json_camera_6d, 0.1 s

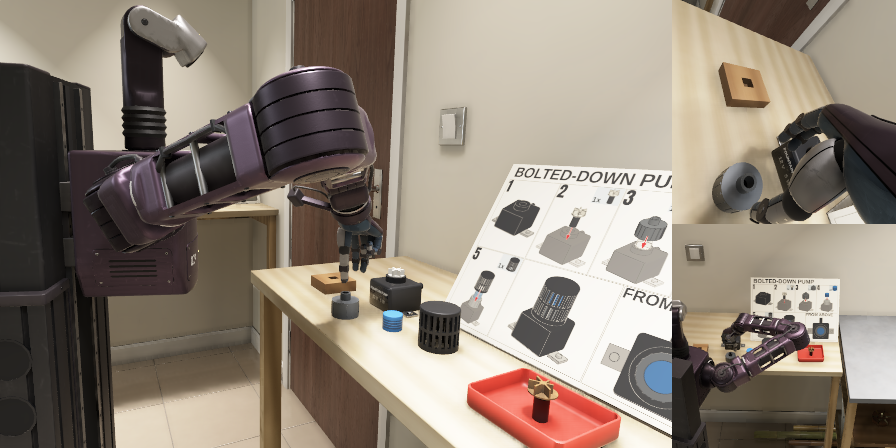R 28 80 782, -3 99 16, 37 -14 92, 62, tips 13 2 105, 20 77 106, 5 76 106, -8 34 55, -18 33 49. Base. Camera 1128, 3 -99 -16
{"arm": {"position": [0.028, 0.080, 0.782], "rotation": [-0.928, -0.084, 0.364, 0.372, -0.142, 0.917], "gripper": 0.062, "thumb": [0.013, 0.002, 0.105], "index": [0.020, 0.077, 0.106], "middle": [0.005, 0.076, 0.106], "ring": [-0.008, 0.034, 0.055], "little": [-0.018, 0.033, 0.049]}, "base": [0.000, 0.000, 0.000]}

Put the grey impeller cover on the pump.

{"arm": {"position": [0.020, 0.094, 0.781], "rotation": [-0.957, -0.070, 0.283, 0.290, -0.141, 0.947], "gripper": 0.062, "thumb": [0.013, 0.002, 0.104], "index": [0.020, 0.077, 0.106], "middle": [0.005, 0.077, 0.106], "ring": [-0.008, 0.033, 0.055], "little": [-0.018, 0.033, 0.049]}, "base": [0.000, 0.000, 0.000]}
